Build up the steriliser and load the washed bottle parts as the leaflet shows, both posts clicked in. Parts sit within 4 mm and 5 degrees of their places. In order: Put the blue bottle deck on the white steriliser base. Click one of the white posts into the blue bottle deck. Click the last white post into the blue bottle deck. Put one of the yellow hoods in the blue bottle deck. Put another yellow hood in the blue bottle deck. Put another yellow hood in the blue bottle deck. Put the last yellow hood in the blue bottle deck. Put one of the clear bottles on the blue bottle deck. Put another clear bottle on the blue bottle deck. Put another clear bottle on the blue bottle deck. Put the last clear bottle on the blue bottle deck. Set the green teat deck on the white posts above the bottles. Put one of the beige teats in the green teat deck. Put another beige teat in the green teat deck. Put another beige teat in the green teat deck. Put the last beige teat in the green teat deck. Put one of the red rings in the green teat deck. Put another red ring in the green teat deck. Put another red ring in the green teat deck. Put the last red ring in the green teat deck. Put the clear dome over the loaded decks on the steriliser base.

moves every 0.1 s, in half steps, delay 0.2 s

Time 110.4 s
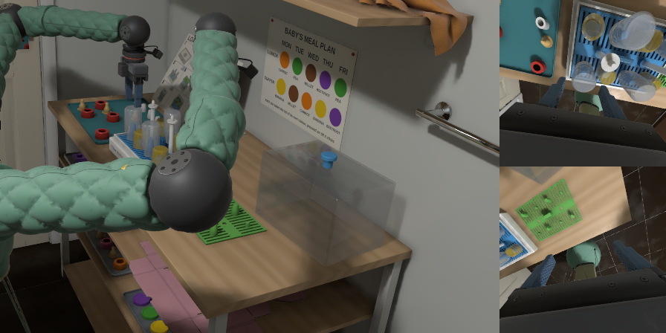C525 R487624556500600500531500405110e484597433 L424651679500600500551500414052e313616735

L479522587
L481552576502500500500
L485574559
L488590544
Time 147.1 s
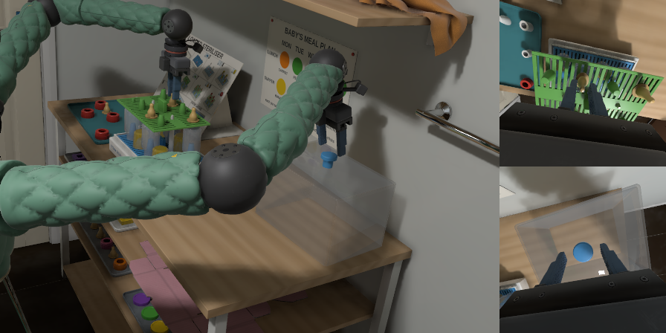C525 R564641588522597513553500415063e498607467 L455648677500600500551500414030e342602732

L498494499
L500480498
L498464499502500500503
L492444502e507488496
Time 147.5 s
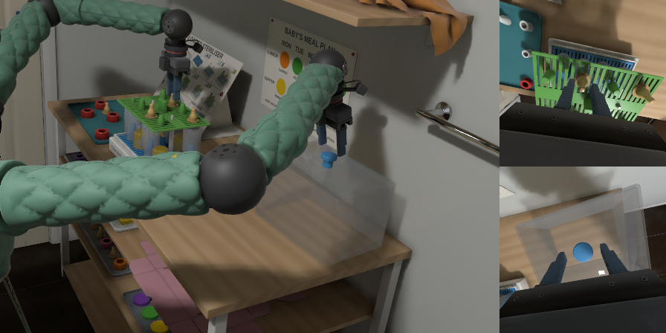C525 R564641588522597513553500415063e498607467 L455647677500600500551500414030e342601732

L484430512e498494499
L469446534
L454472556
L441500571
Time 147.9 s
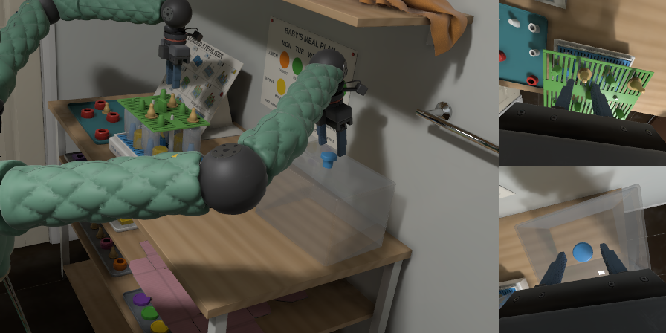C525 R564641588522597513553500415063e498607467 L453635679500600501551501414033e338601732

L434516579500500500500
L434528577e434570515
L434538577e437578513
L439546572
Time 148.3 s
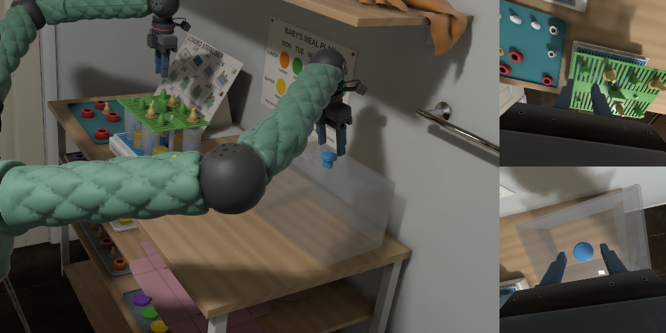C525 R564641588522597513553500415063e498607467 L440637695500600500551500414033e321614735

L441548571
L439550572
L439552572
L439554572
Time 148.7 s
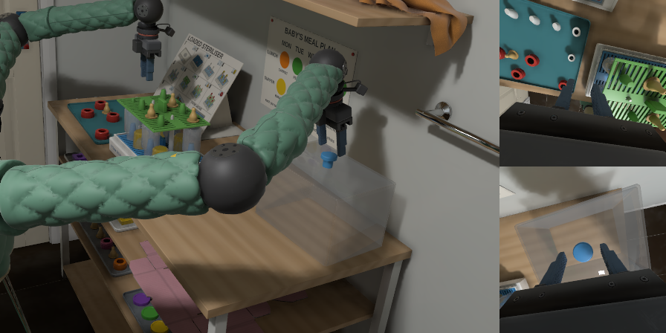C525 R564641588522597513553500415063e498607466 L427648712500600500551500414033e306630736

L439554574
L439554572
L440550569
L441550571e453548482
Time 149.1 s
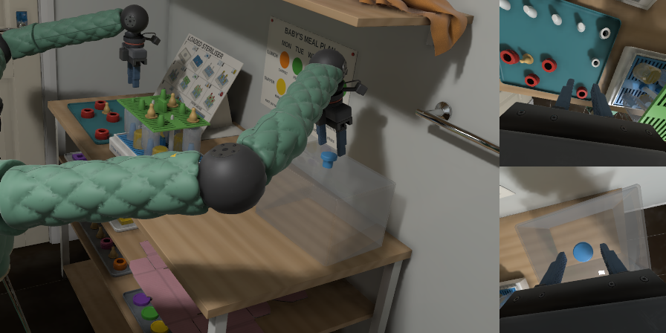C525 R564641588522597513553500415063e498607467 L414660728500600500551500414033e292647733

L439554574e454546480
L439554574e458546479
L439550572e460540479
L442548567e464536480
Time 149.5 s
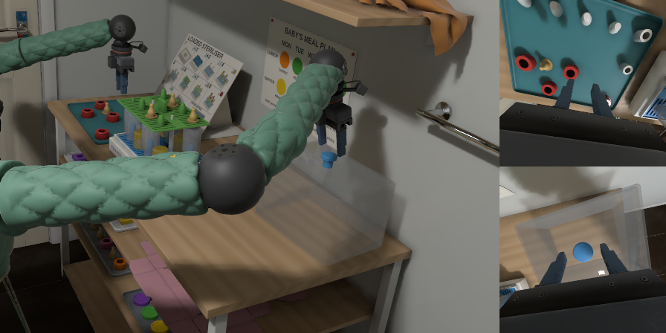C525 R564641588522597513553500415063e498607466 L401672744500600500551500414033e281660728

L449544561e474530484
L461532546e483516490
L476518528
L488506511
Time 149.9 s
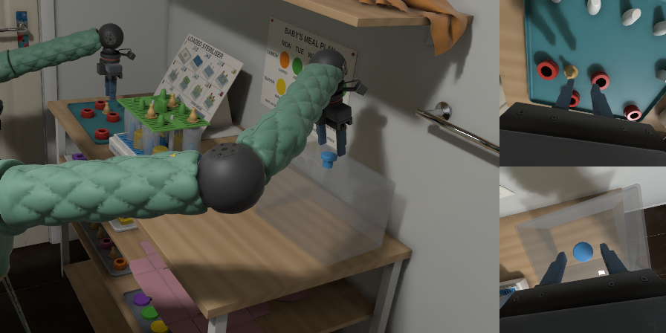C525 R564641588522597513553500415063e498608467 L389683758500600500551500414033e274667723

hold
hold
hold
L500504498
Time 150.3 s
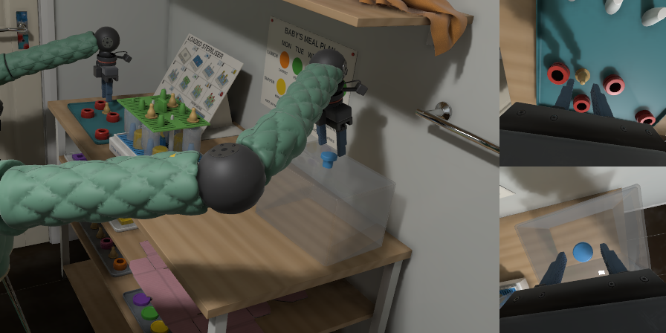C525 R564641588522597513553500415063e498608467 L387685761500600500551500414033e273668723

L500514498
L500522498
L500524498
L498516499
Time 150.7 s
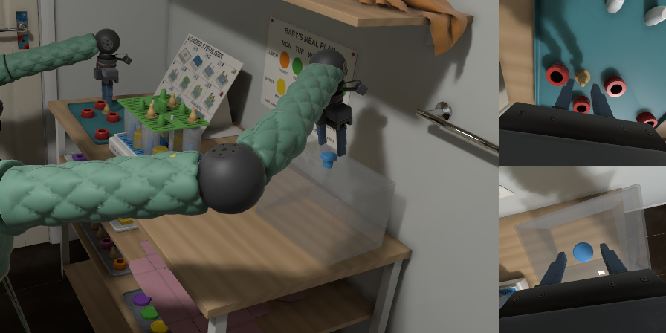C525 R564641588522597513553500415063e498607467 L387688761500600500551500414033e272669722

L498508499
hold
hold
L500496498500500500475
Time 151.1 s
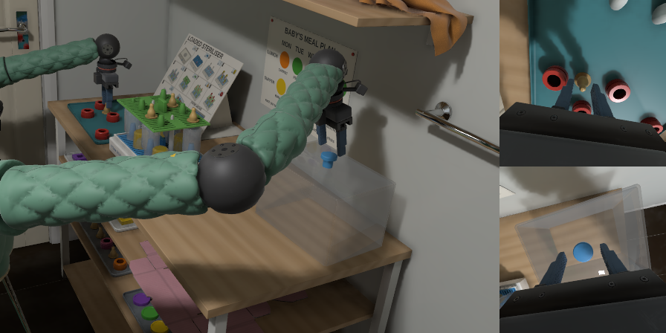C525 R564641588522597513553500415063e498607467 L387691761500600500551500414033e272669722

hold
hold
hold
hold
L498496499500500500497
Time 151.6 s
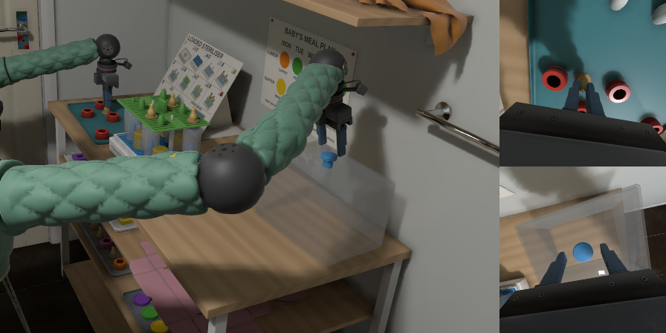C525 R564641588522597513553500415063e498607467 L387691761500600500551500414010e272669722

hold
hold
L499494496
L501482494
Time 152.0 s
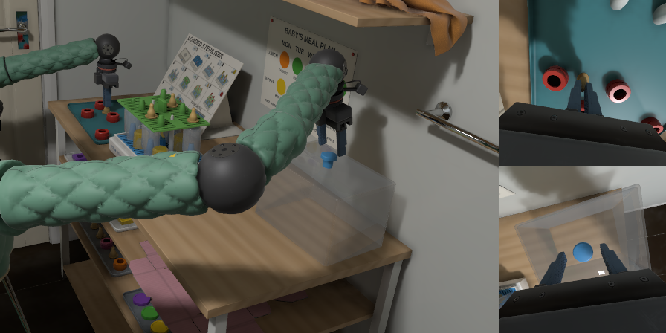C525 R564641588522597513553500415063e498607467 L387691761500600500551500414007e272669722

L504466489
L512446471
L519434450
L529432430e529466520
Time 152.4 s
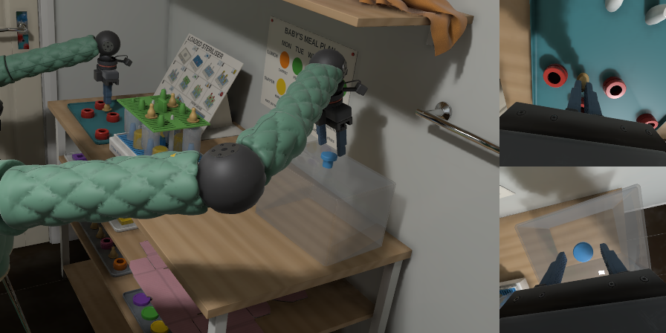C525 R564641588522597513553500415063e498607467 L388685759500600500551500414007e273668723

L536436416e532460521
L538442409e534458523
L538446409e540456523
L538446409e540452523
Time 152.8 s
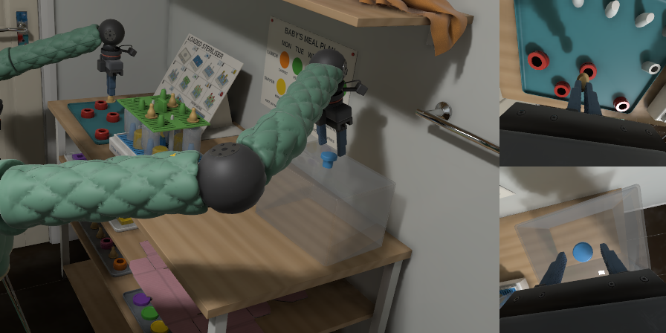C525 R564641588522597513553500415063e498607466 L395673744500600501551501414007e277664726

L540444406e547444524
L539444405e549440524
L540442406
L538444409
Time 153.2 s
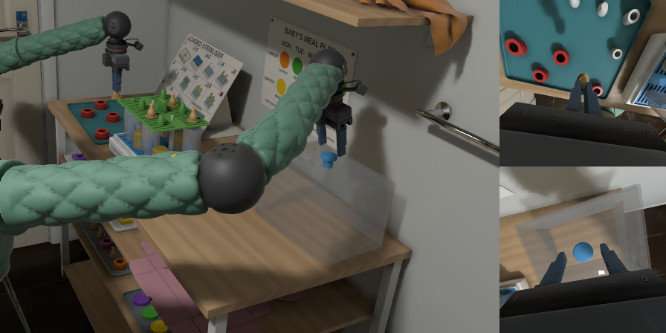C525 R564641588522597513553500415063e498607467 L405661723500600501551501414007e288652731

L540444406
L540446406
L539444405
L540446406e570420508
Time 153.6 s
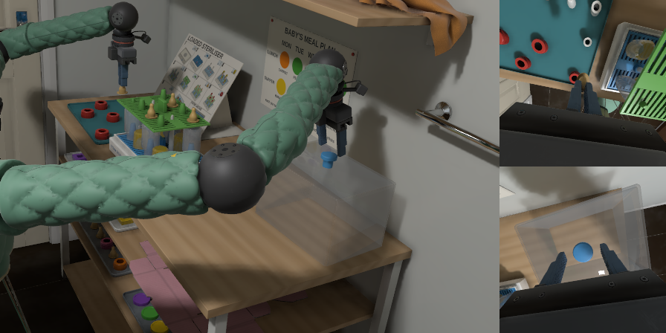C525 R564641588522597513553500415063e498607467 L413650703500600501551501414007e299637735

L540454406
L537472411
L532488425
L521504448
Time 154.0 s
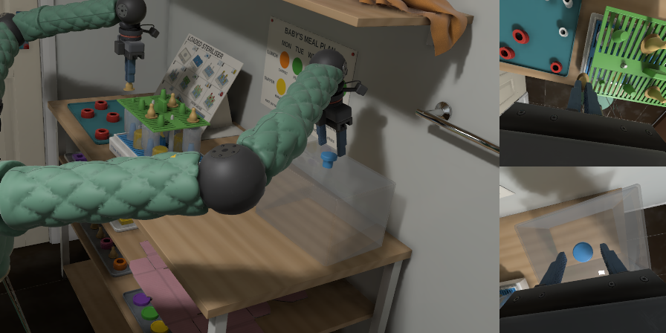C525 R564641588522597513553500415063e498607467 L422641684499600501551501414007e313621736

L508510473
L502506489
hold
L500498498
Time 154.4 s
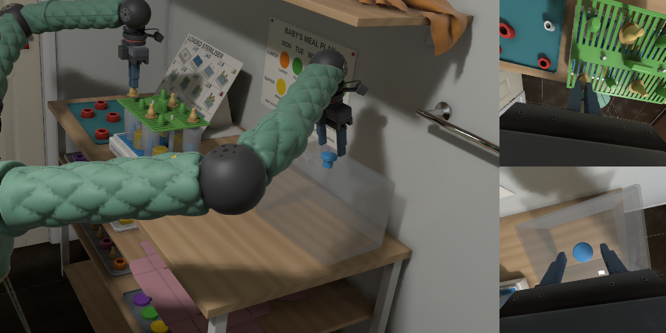C525 R564641588522597513553500415063e498607467 L425643677500600500551501414007e317616735

hold
hold
hold
L498508499
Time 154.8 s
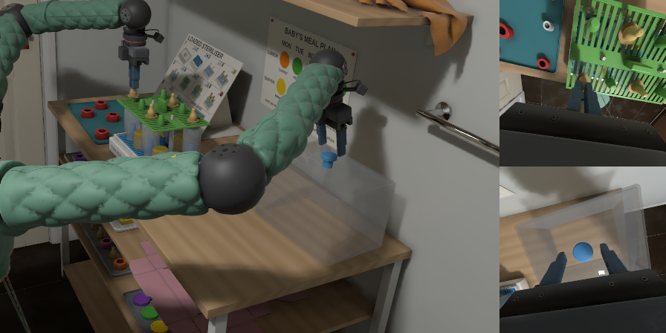C525 R564641588522597513553500415063e498607467 L425643677500600500551500414007e317616735

L498520499
L498520499
L498514499500500500523
hold
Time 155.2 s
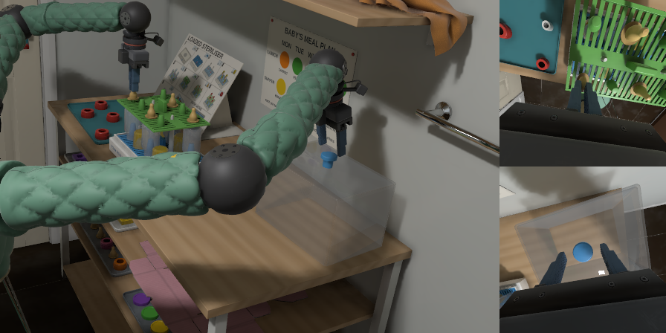C525 R564641588522597513553500415063e498607467 L425646677500600500551500414007e317617736

hold
hold
L500496500500500500534
L505496511e509508504
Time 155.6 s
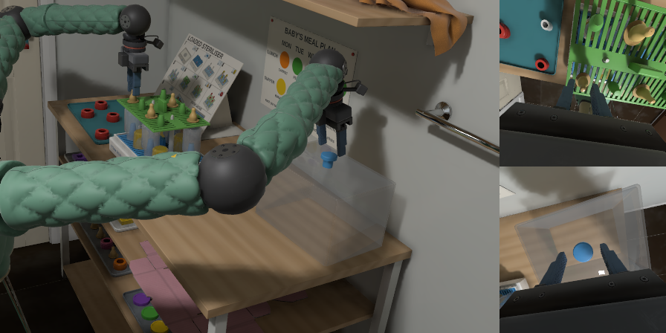C525 R564641588522597513553500415063e498607467 L425648677500600500551500414030e316618736

L507496529e503510503
L507500558e492516502
L505504581e482526502
L492516596
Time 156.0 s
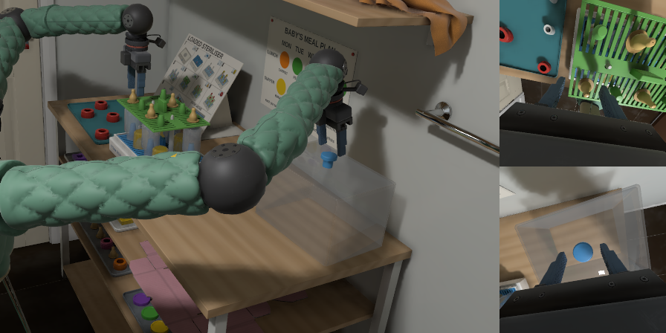C525 R564641588522597513553500415063e498607467 L426648684500600500551500414064e315621736

L480526597
L469540594
L462550585
L457558578502500500500
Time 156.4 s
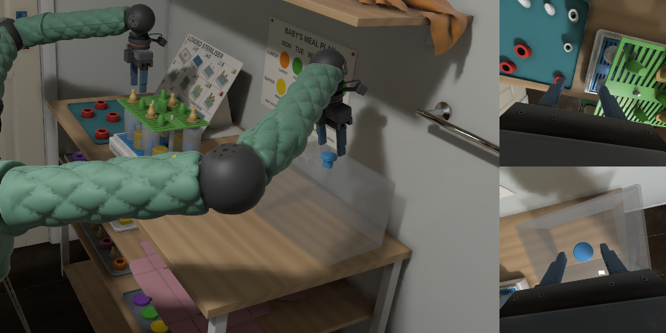C525 R564641588522597513553500415063e498607467 L424653703500600499551500414064e308629736

L454562576
L449564573
L449562572e447550484
L448562570e450546481
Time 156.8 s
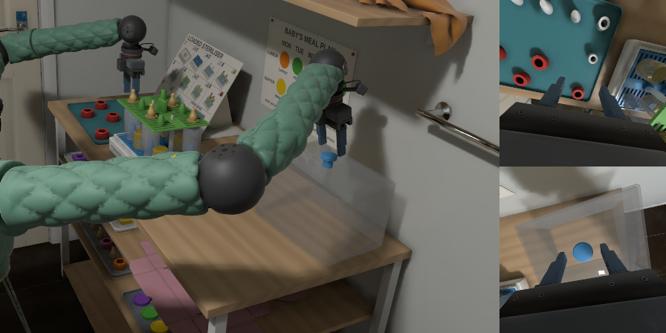C525 R564641588522597513553500415063e498607467 L413668723500600500551500414064e292648733

L444564569e452548478
L445560564e454546478
L450554559
L464538541
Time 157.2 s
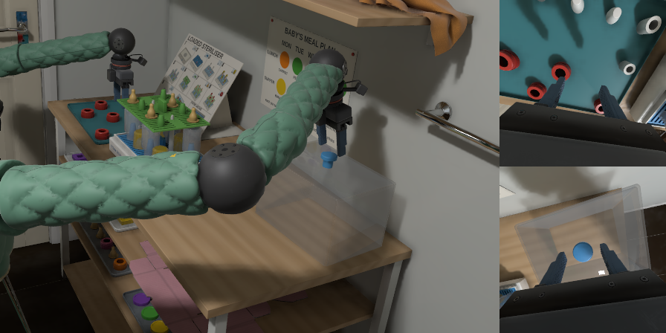C525 R564641588522597513553500415063e498607467 L402682738500600500551500414064e280659728

L477522524
L488508509
hold
hold
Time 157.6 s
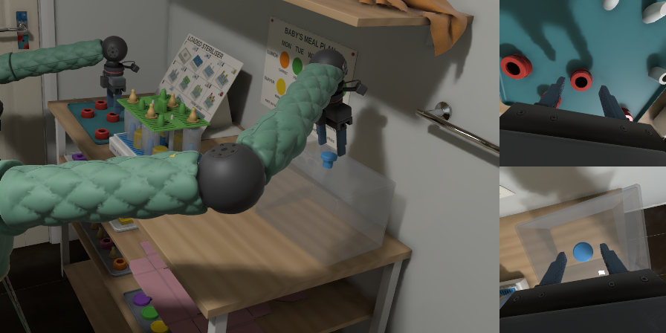C525 R564641588522597513553500415063e498607467 L396689744500600500551500414064e276664725

hold
L500506498
L500518498
L498526499
L500526498
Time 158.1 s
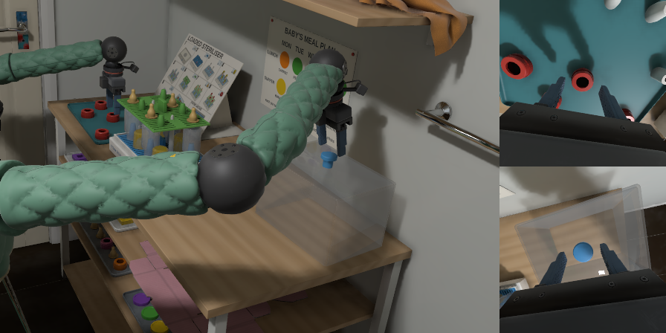C525 R564641588522597513553500415063e498608467 L396689744500600500551500414064e275664725

L500518498
L500508498
hold
hold
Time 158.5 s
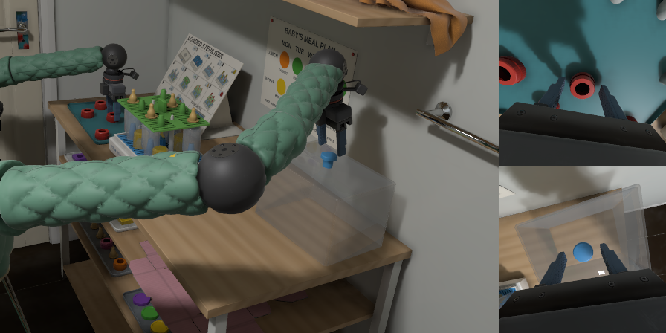C525 R564641588522597513553500415063e498607467 L396695745500600500551500414064e274665724

L498496499500500500460
L498496499500500500460
L500496498500500500460
L499496496502500500460
L499496496502500500490
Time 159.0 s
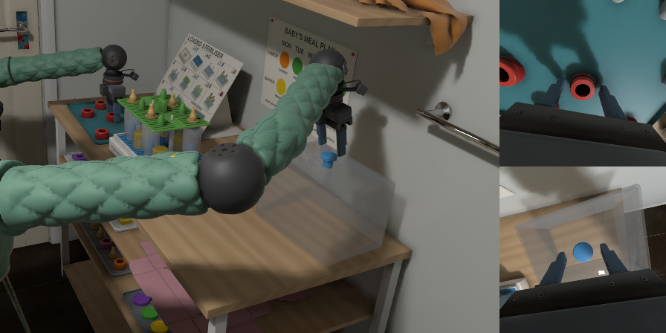C525 R564641588522597513553500415063e498608467 L396696745500600500551500414049e274666724

L500496498500500500490
L500494498500500500490
L499484496
L502468489
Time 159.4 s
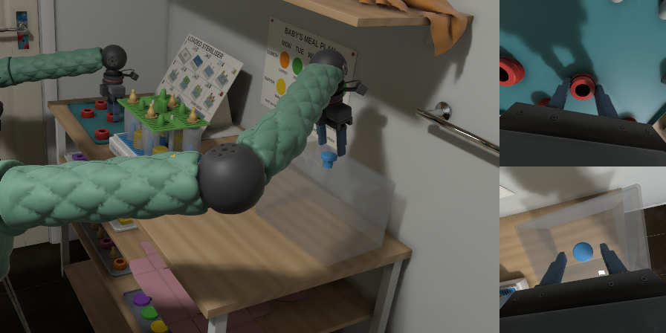C525 R564641588522597513553500415063e498608467 L396696745500600500551500414045e274666724

L512444473
L520428454
L530422435e543454525
L534426426e547446526
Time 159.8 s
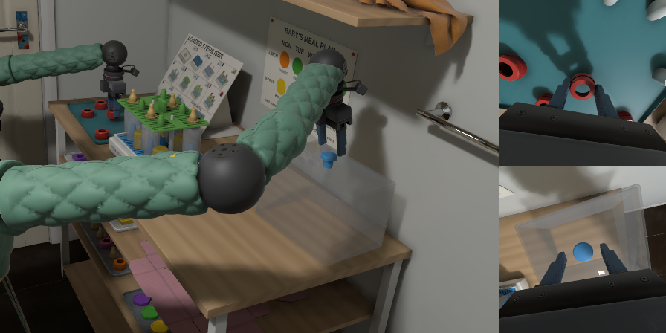C525 R564641588522597513553500415063e498608467 L398690742500600501551501414045e276665725

L537426421e547442526
L537426421
L538424417
L539426419
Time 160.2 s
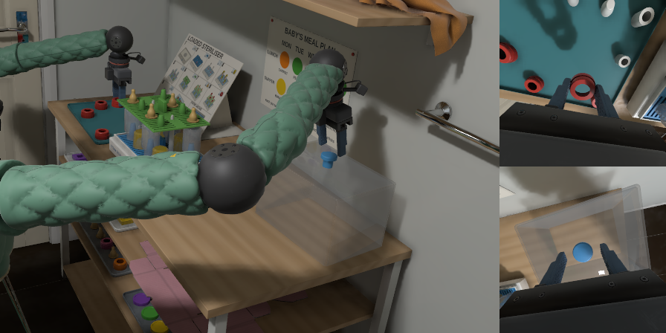C525 R564641588522597513553500415063e498607467 L406672725500600501551501414045e287652731

L539426419
L539426419
L537426421
L539424419
